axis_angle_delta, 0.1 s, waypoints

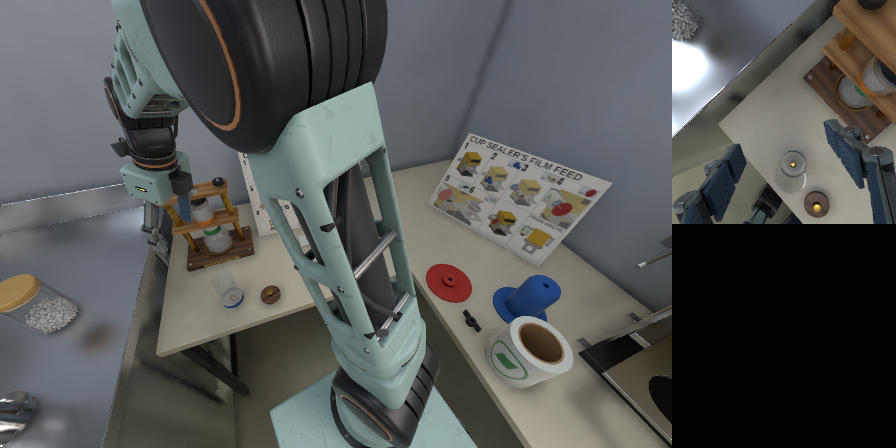R 497 235 270, 14 25 -96, 80 -60 -4, 86. Base. Camera -9 96 669, 61 -34 -71, -48 -88 0

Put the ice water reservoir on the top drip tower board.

position: -4.0 -3.9 -5.6; rotation: 0.78 -0.50 0.37 16.4
base: 0.0 0.0 0.0
